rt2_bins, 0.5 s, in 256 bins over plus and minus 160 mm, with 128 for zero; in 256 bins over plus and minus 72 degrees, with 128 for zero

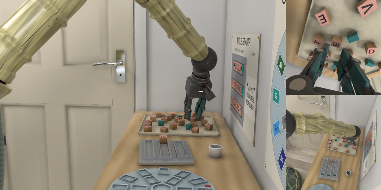R 859 -34 860, 14 43 -89, -95 30 0, 29. Camera 147 -1005 1150, 45 87 -18, 89 -46 -1

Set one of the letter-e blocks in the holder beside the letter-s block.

0 128 128 116 129 128 127 211
